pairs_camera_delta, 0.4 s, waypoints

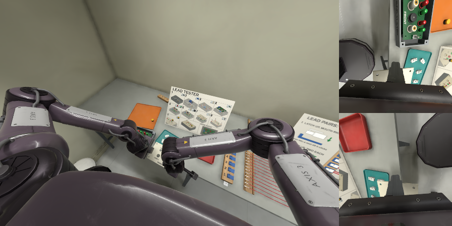R 50 281 624, 15 41 90, -44 84 -31, 0. L -118 214 678, 11 39 91, 44 -85 31, 0. Base. Head 20 50. Camera 756, -1 -64 -77

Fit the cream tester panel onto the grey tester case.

R: position x=-12 y=-5 z=+4 rotation rx=+0.2 ry=-0.6 rz=+0.3 | L: position x=-1 y=+0 z=+2 rotation rx=-0.9 ry=+1.3 rz=-0.6 grip=+1 | base forward=+56 left=+82 turn_left=+3.3
